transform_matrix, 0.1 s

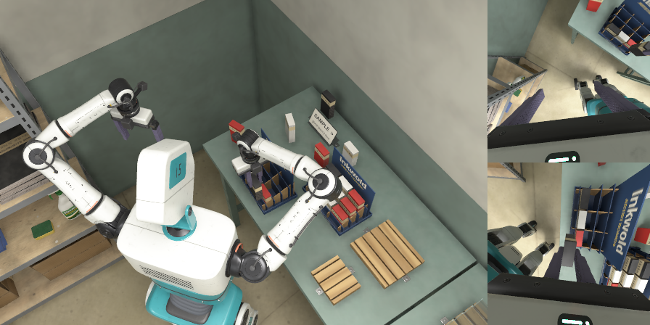R 408 -102 210, 0 -1 -100, 72 -70 1, 27. L 347 269 412, 0 0 -100, 0 -100 0, 128. Base. Camera -379 -468 1716, 48 24 -84, 33 -94 -8
right matrix: 0.698 0.716 -0.004 0.408 0.716 -0.698 -0.014 -0.102 -0.013 0.006 -1.000 0.210; gripper: 0.027
left matrix: 1.000 -0.001 0.001 0.347 -0.001 -1.000 0.001 0.269 0.001 -0.001 -1.000 0.412; gripper: 0.128
base: 0.000 0.000 0.000

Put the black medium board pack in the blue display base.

right matrix: 0.722 0.692 0.001 0.415 0.692 -0.722 -0.003 -0.079 -0.001 0.003 -1.000 0.211; gripper: 0.000
left matrix: 1.000 -0.001 0.001 0.347 -0.001 -1.000 0.000 0.269 0.001 0.000 -1.000 0.412
